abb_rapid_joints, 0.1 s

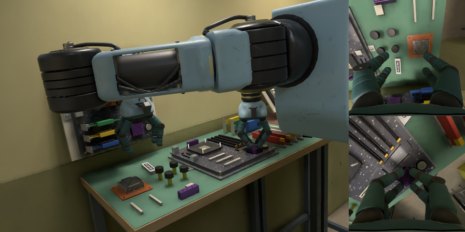R joints 88 34 -100 124 -97 82 45, 341 -65 50, 0 -1 -100, -70 -72 0, 8, tips 18 -12 131, 19 13 131, -19 14 131, -19 -14 131. L joints 89 64 -87 112 -90 92 129, 445 267 117, 0 0 -100, 15 99 0, 68, tips 19 41 131, 19 -43 131, -19 -44 131, -19 44 131. Torso joints 691. Base. Camera -227 592 350, 81 -54 -22, -57 -82 -11
T_ROB_R: MoveAbsJ [88.4,33.9,-100.0,123.8,-97.4,82.0,44.8], vmax, fine, tool0;
T_ROB_R: g_MoveTo 8.4;
T_ROB_R: Set_thumb [18.1,-12.1,130.6];
T_ROB_R: Set_index [18.6,12.6,130.7];
T_ROB_R: Set_middle [-18.6,14.1,130.5];
T_ROB_R: Set_ring [-18.6,-14.3,130.9];
T_ROB_L: MoveAbsJ [88.5,64.1,-86.7,111.5,-90.0,91.8,129.1], vmax, fine, tool0;
T_ROB_L: g_MoveTo 68.2;
T_ROB_L: Set_thumb [18.6,40.9,131.1];
T_ROB_L: Set_index [18.6,-43.5,131.4];
T_ROB_L: Set_middle [-18.6,-43.8,131.5];
T_ROB_L: Set_ring [-18.6,43.8,131.4];
Set_torso [691.2];
Set_base [0.0,0.0,0.0];

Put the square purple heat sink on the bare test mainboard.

T_ROB_R: MoveAbsJ [91.5,41.3,-97.6,127.4,-93.4,83.9,35.8], vmax, fine, tool0;
T_ROB_R: g_MoveTo 18.5;
T_ROB_R: Set_thumb [18.7,-17.3,131.0];
T_ROB_R: Set_index [18.6,17.0,131.1];
T_ROB_R: Set_middle [-18.6,16.0,130.8];
T_ROB_R: Set_ring [-18.6,-16.0,130.5];
T_ROB_L: MoveAbsJ [86.4,60.9,-87.9,111.1,-92.1,89.3,131.9], vmax, fine, tool0;
T_ROB_L: g_MoveTo 47.6;
T_ROB_L: Set_thumb [18.6,28.8,131.1];
T_ROB_L: Set_index [18.6,-32.4,131.4];
T_ROB_L: Set_middle [-18.6,-32.7,131.5];
T_ROB_L: Set_ring [-18.6,32.7,131.4];
Set_base [0.2,-0.1,0.0];
